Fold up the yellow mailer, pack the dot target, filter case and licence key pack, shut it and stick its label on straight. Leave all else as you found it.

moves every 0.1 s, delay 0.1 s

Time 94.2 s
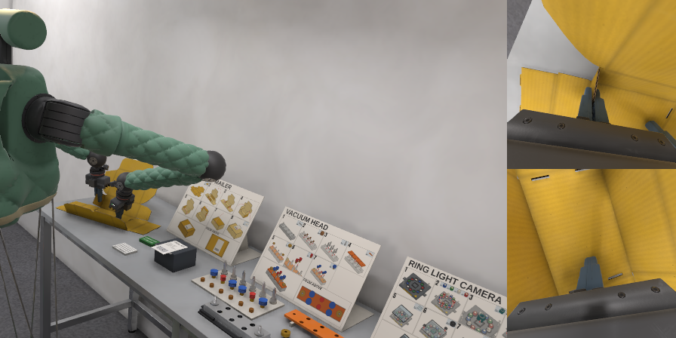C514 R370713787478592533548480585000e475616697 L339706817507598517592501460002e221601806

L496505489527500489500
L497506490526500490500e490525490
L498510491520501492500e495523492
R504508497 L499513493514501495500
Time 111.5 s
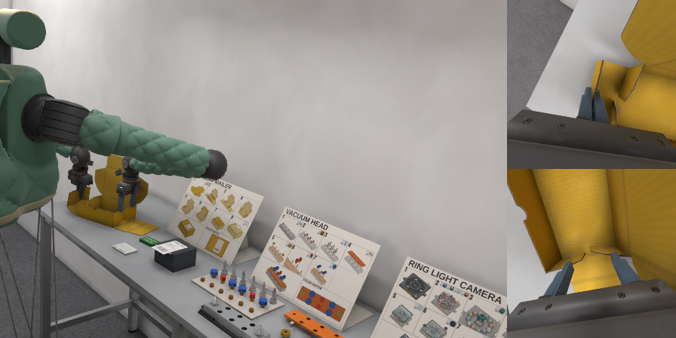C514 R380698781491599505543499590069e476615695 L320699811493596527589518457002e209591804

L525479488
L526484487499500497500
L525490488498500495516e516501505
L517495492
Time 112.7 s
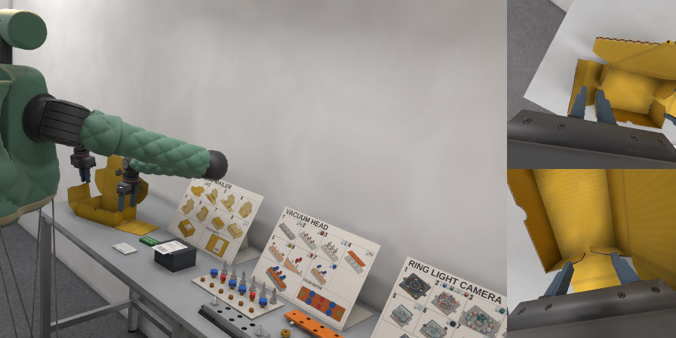C514 R380698781490599506543499590069e476615695 L324680809513598516590496456018e201585801

L457510523489500478500
L470524516492500480500
L485536509495499482500
L501542500498498484500
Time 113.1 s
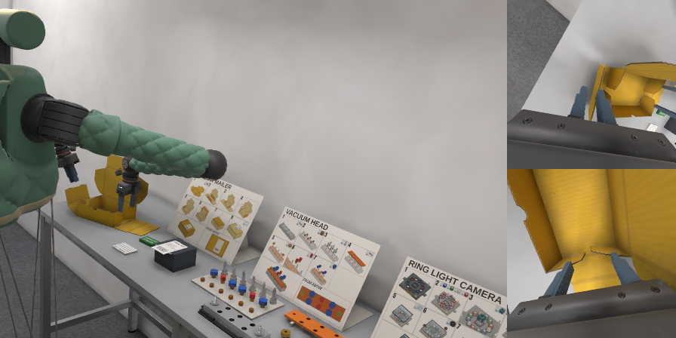C514 R380698781491599505543499590069e476615695 L309686818540591502584464459018e176587785

L511538495501497486503e504522500
L524522488506495489500e510519505
L532504485510493491531e511517506
L531494484512492492500e506524500
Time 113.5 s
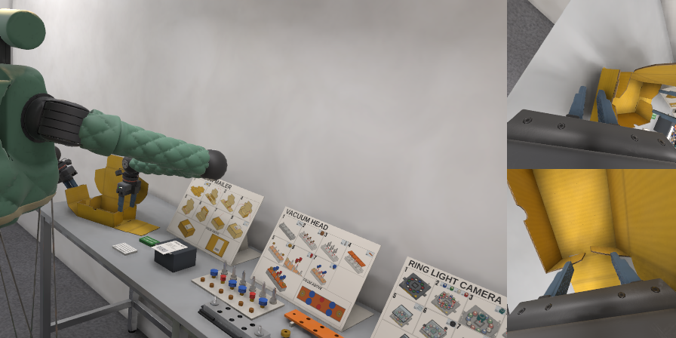C514 R380698781490599505543499590069e476615695 L315699816556582508578450462031e174596783

L525492487512491491500e501530494
L521493488512491490503e500535490
L526494490512492492500e507537495
L534497490510493495500e519539503
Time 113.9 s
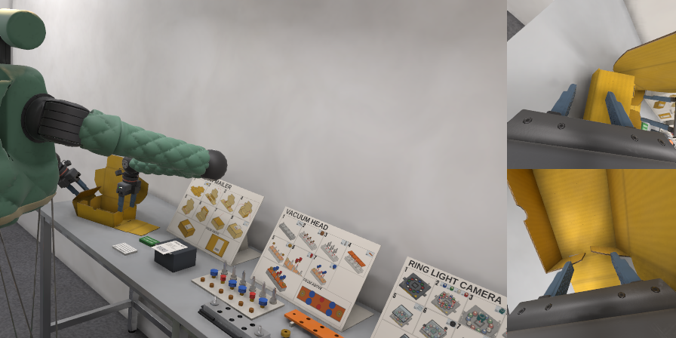C514 R380698781490599505543499590069e476615695 L324696811564571528576446463055e173606780

L539499490507495499500e529534512
L539500492505498503492e536525518
L528505495508499513500e540514524
L510512498512500524500
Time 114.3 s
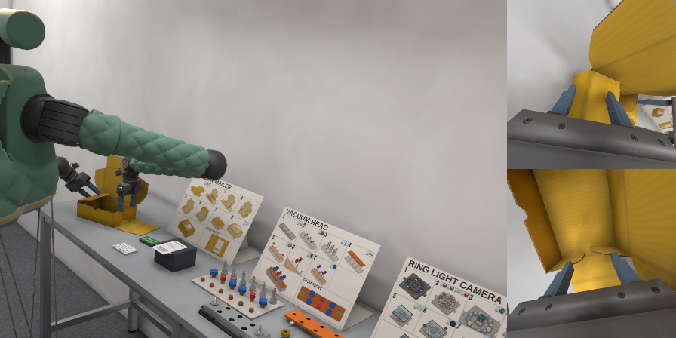C514 R380698781490599505543499590069e476615695 L338696808562568538578450462051e183619783

L499518498513500529494
L497523497512500528500
L498524497509499522497e539511517
L499522498506499515492e531509512
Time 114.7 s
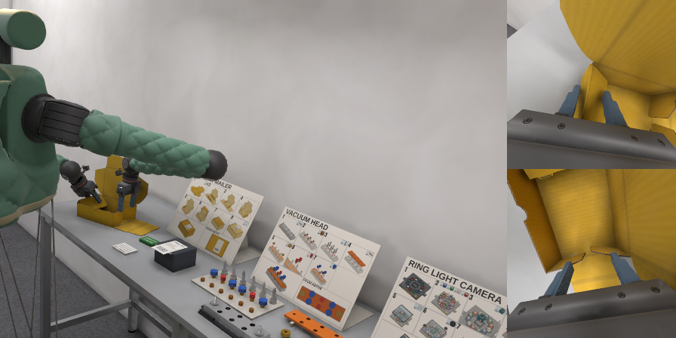C514 R380698781490599505543499590069e476615695 L339704807536578552589488456038e198622791

L498514500504499509492
L496507501501500504492
L494503501
L494501501499500500492
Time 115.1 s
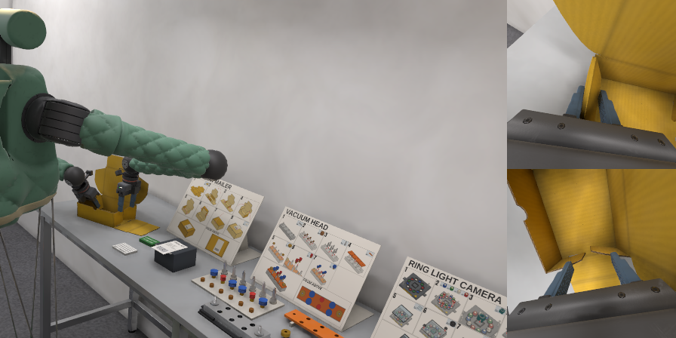C514 R380698781490599506543499590069e476615695 L338708808527579556590500456026e205624794

L494501501
L495502501500499501492
L495504501
L497507500500500500494
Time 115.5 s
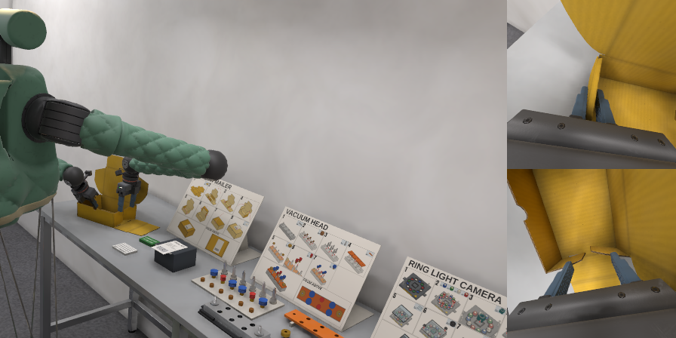C514 R380698781490599506543499590069e476615695 L337709808527579555590500456015e204624793

L497510500
L498513500500500500497
L499506499
L499497499500500500496e501498502
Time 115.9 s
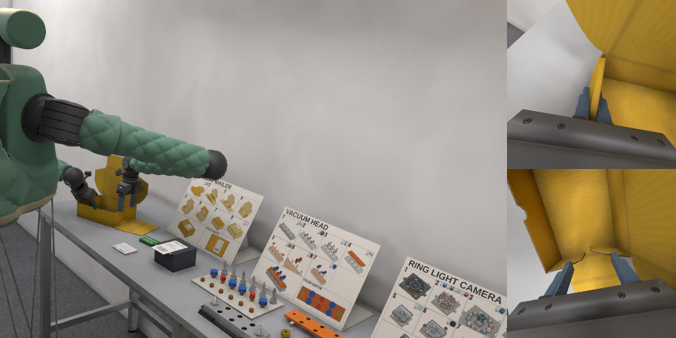C514 R380698781490599506543499590069e476615695 L336710808527579555590500457009e204624793

L499493499e501496503
hold
L499498499501500499508
L499505500
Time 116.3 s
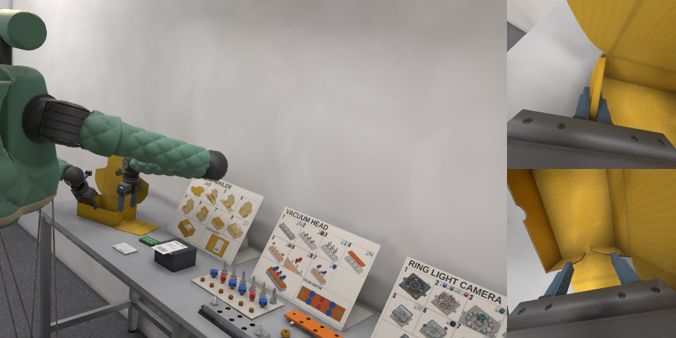C514 R380698781490599505543499590069e476615695 L336709808526579555590501457009e204624794

L499510500
L499513500
L499515500
hold
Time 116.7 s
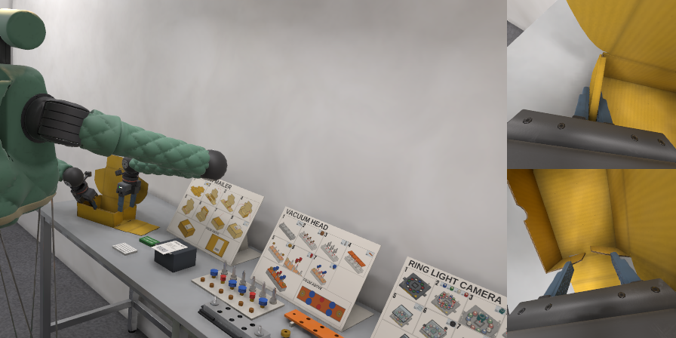C514 R380698781490599505543499590069e476615696 L336711808526580554590500456010e204624793

hold
hold
L499501501
L499492501503500499492e499498500
L499490501e499496501
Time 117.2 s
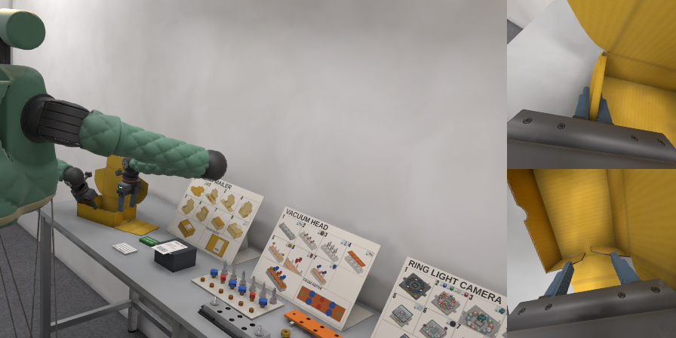C514 R380698781490599505543499590069e476615696 L336711808526581553590500456009e204624793

hold
L500495499
L500496499502500497508
L500502499
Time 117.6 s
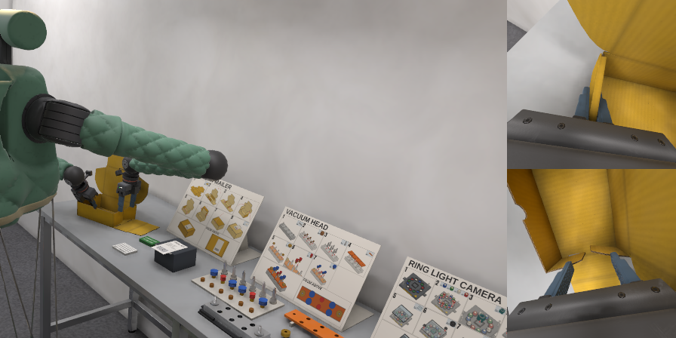C514 R380698781490599506543499590069e476615695 L336709808525580554590502456009e204623794

L500508499
L500512499
L500513499
L500515499
